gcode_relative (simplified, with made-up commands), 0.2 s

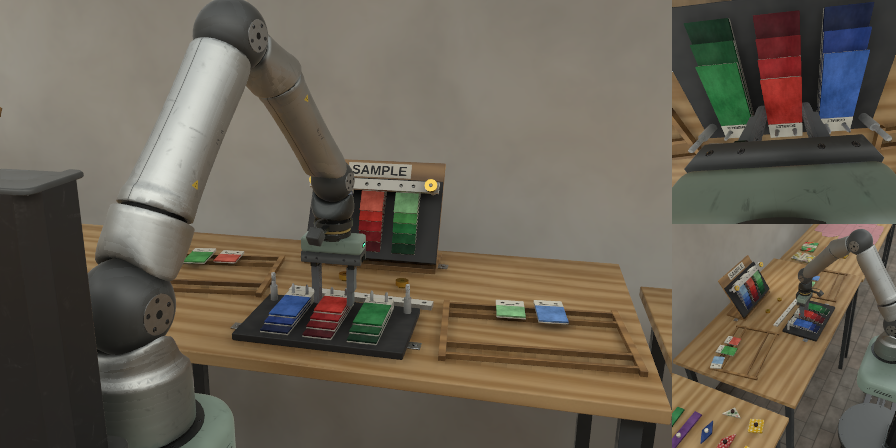R 514 -123 46, 0 0 -100, -1 100 0, 51. Base. Camera -618 -448 533, 92 26 -28, 27 -96 -1

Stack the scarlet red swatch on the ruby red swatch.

G91 G1 X-0.2 Y0.0 Z-0.4 A0.0 B0.0 C-0.3 S46.1
